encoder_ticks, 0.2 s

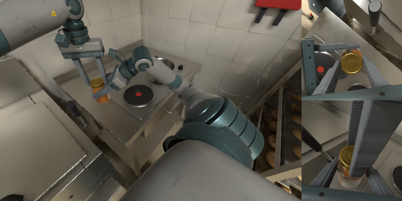R joints 30 50 -8 141 66 -83 -162, 545 -236 130, 64 49 -59, 61 -79 0, 69. L joints 104 -16 -83 64 -79 99 -140, 540 -240 181, -1 0 -100, 67 74 0, 60. Torso joints 653. Camera 105 -66 492, 43 -54 -73, -78 -62 0
2386,2619,1958,3651,2801,1108,208,69,3233,1861,1109,2775,1148,3173,455,60,653

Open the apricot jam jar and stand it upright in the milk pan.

2384,2622,1962,3652,2803,1111,207,51,3238,1861,1103,2774,1154,3170,575,39,653
